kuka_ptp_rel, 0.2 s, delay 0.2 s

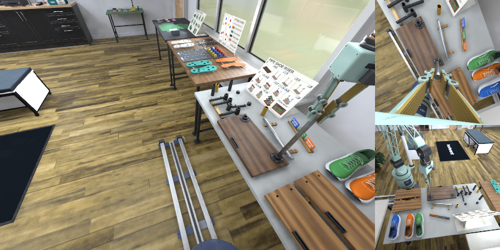R joints -9 16 111 0 53 168, 650 94 358, 0 0 -100, 36 -93 0, 20. Torso joints 23. Base. Head 37 48. Camera 43 258 731, 53 41 -74, 61 -80 0

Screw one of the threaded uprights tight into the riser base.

GRIP(31.1)
